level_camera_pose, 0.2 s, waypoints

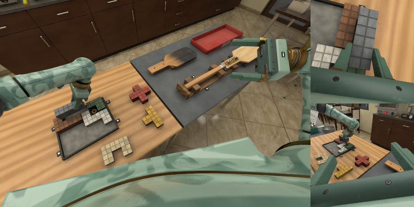R 252 237 305, -97 12 22, 19 -27 95, 110. L -397 488 288, -54 77 -35, -55 -1 84, 40. Base. Camera 576, 0 86 51, 100 0 0
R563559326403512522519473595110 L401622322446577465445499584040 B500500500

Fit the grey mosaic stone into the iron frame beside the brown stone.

R563559326403512522519473594110 L401622322446576465445499584025
